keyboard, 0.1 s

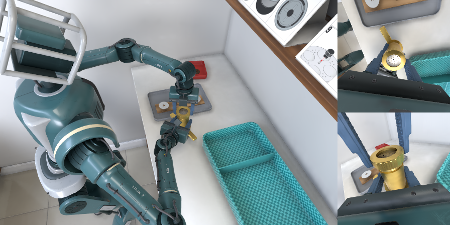R 50 811 669, 41 26 88, 91 -1 -42, 53. L 48 749 666, 0 100 0, 99 0 -13, 59. Base. Camera 902, -1 75 66, 100 2 0

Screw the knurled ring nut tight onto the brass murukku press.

R> x10 L> e13 x10
